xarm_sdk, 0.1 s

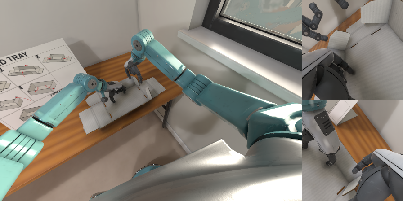R 591 -106 107, -21 -9 -97, 85 47 -23, 48, tips 15 4 124, 16 91 124, 6 44 74. L 580 7 16, 0 0 -100, -54 84 0, 47, tips 15 -4 124, 15 -90 125, 6 -43 74. Base. Camera 150 -26 528, 53 -21 -82, -37 -93 0
right.set_servo_cartesian([590.9, -105.7, 107.1, -166.7, -1.3, 118.6])
right.set_gripper_position(425)
right.move_thumb(15.5, 4.2, 124.2)
right.move_index(15.7, 90.6, 124.4)
right.move_middle(6.0, 43.6, 74.2)
left.set_servo_cartesian([580.1, 6.6, 16.3, -179.9, 0.2, -147.2])
left.set_gripper_position(417)
left.move_thumb(15.1, -4.2, 124.0)
left.move_index(15.0, -89.6, 124.6)
left.move_middle(6.1, -43.1, 74.3)
base.move(0.0, 0.0, 0.0)

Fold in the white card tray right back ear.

right.set_servo_cartesian([581.9, -99.9, 117.0, -168.4, -2.4, 128.2])
right.set_gripper_position(427)
right.move_thumb(15.4, 4.0, 124.2)
right.move_index(14.7, 89.9, 124.9)
right.move_middle(6.0, 43.6, 74.6)
left.set_servo_cartesian([578.2, 8.5, 0.3, -180.0, 0.0, -147.2])
left.set_gripper_position(285)
left.move_thumb(15.3, -16.6, 124.2)
left.move_index(16.0, -85.5, 125.6)
left.move_middle(6.6, -43.3, 74.3)
base.move(-0.1, -0.1, 0.0)
